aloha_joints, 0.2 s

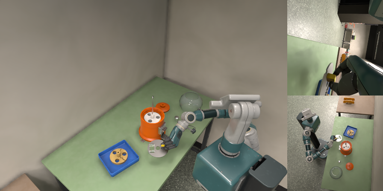R joints 60 56 -76 125 111 -41 -114, 391 27 949, 48 64 -60, -80 60 0, 1, tips 15 35 124, 17 58 125, 6 45 63, -10 43 56, -22 42 51. Torso joints 682. Base. Camera -162 555 1910, 64 -46 -61, -59 -81 -1
[1.049, 0.979, -1.319, 2.185, 1.944, -0.712, -1.997, 0.01, 0.015, 0.035, 0.124, 0.017, 0.058, 0.125, 0.006, 0.045, 0.063, -0.010, 0.043, 0.056, -0.022, 0.042, 0.051, 0.682, 0.000, 0.000, 0.000]

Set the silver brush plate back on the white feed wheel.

[1.113, 0.986, -1.269, 2.216, 1.977, -0.756, -1.919, 0.00, 0.018, 0.063, 0.112, 0.021, 0.031, 0.112, 0.006, 0.045, 0.062, -0.010, 0.043, 0.055, -0.021, 0.042, 0.050, 0.682, 0.000, 0.000, 0.000]
